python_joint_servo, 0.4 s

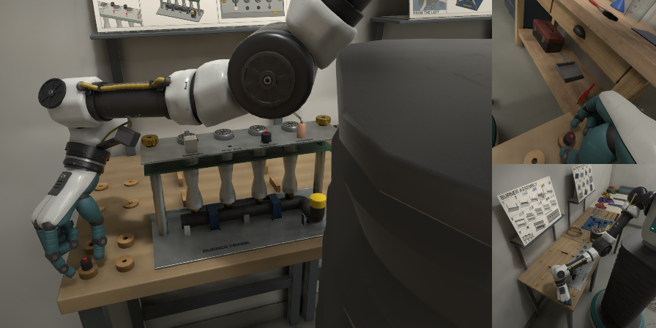R joints 32 3 52 42 -83 -67, 496 -143 28, -22 10 -97, 42 91 0, 18, tips 15 24 124, 16 71 125, 6 44 74, -10 41 66, -21 39 59. Torso joints 462. Base. Camera 156 217 393, 20 -88 -44, -98 -21 -2
arm.servo_j([0.567, 0.061, 0.912, 0.738, -1.443, -1.167])
arm.gripper.move(0.018)
arm.move_thumb(0.015, 0.024, 0.124)
arm.move_index(0.016, 0.071, 0.125)
arm.move_middle(0.006, 0.044, 0.074)
arm.move_ring(-0.010, 0.041, 0.066)
arm.move_little(-0.021, 0.039, 0.059)
torso.move(0.462)
base.move(0.000, 0.000, 0.000)

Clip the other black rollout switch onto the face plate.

arm.servo_j([0.569, 0.061, 0.910, 0.738, -1.442, -1.167])
arm.gripper.move(0.011)
arm.move_thumb(0.015, 0.029, 0.124)
arm.move_index(0.015, 0.066, 0.125)
arm.move_middle(0.006, 0.043, 0.074)
arm.move_ring(-0.010, 0.041, 0.065)
arm.move_little(-0.021, 0.039, 0.060)
